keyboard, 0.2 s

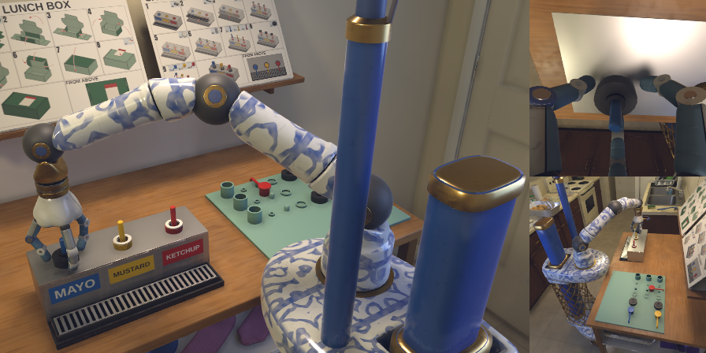R -398 659 871, 0 100 -1, 100 0 9, 62, tips 0 -39 146, 33 19 146, -34 20 146. Base. Camera 790, 1 47 88, 100 -2 0

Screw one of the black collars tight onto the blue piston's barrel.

> x7 thumb 0 4 0 index -3 -2 0 middle 5 -2 0
